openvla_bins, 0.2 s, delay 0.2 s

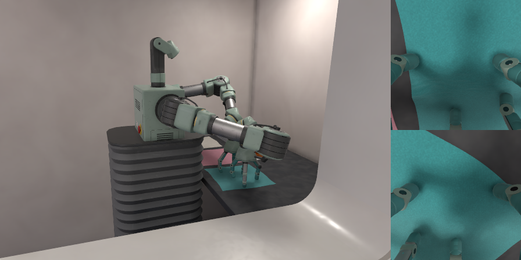R 221 217 1210, 0 97 24, -95 7 -30, 103, tips 0 -59 146, 51 30 147, -51 29 147. L 182 189 1324, 0 97 24, 74 16 -65, 102, tips 0 59 146, 51 -30 147, -51 -30 147. Base. Camera 1396, 1 -97 -24

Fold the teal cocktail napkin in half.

128 128 128 128 128 128 184 128 128 128 128 128 128 128 128 128 128 128 128 128 128 128 183 128 128 128 128 128 128 128 128 128 128 128 128
